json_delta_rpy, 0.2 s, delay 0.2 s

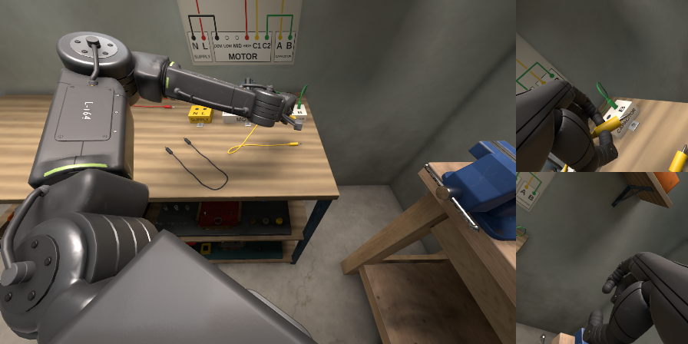R 483 -141 344, 37 10 -92, 89 24 39, 13, tips 14 21 90, 14 58 91, 5 37 62, -8 34 55, -18 33 50. L 603 233 108, 43 5 -90, -90 -9 -43, 0, tips 16 -29 90, 15 -47 91, 5 -38 53, -9 -36 47, -18 -35 43. Base. Head 32 50. Camera 118 41 450, 54 34 -77, 53 -85 0

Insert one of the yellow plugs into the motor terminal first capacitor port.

{"left": {"position": {"x": 14.1, "y": 22.3, "z": 1.6}, "rotation": {"roll": 8.3, "pitch": -2.8, "yaw": -8.0}}}
